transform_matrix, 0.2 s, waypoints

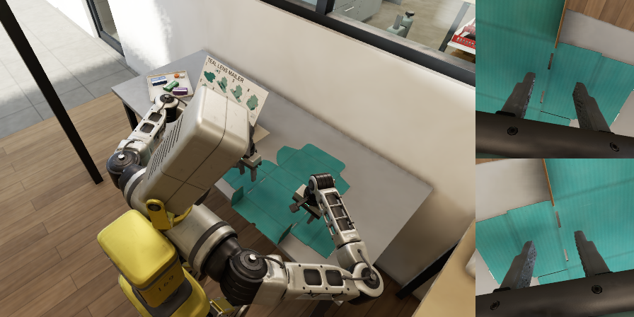R 433 -174 874, 0 12 -99, 3 99 12, 50. L 440 92 873, -1 -12 -99, 2 99 -12, 50. Base. Camera -140 -371 1791, 50 45 -74, 67 -74 0
right matrix: -1.000 0.025 0.003 0.433 0.025 0.993 0.119 -0.174 0.000 0.119 -0.993 0.874; gripper: 0.050
left matrix: -1.000 0.023 -0.009 0.440 0.024 0.992 -0.121 0.092 0.006 -0.121 -0.993 0.873; gripper: 0.050
base: 0.000 0.000 0.000

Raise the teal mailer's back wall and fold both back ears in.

right matrix: -1.000 0.024 0.007 0.486 0.024 0.993 0.117 -0.188 -0.004 0.117 -0.993 0.861
left matrix: -1.000 0.024 -0.001 0.494 0.024 0.993 -0.120 0.103 -0.002 -0.120 -0.993 0.860
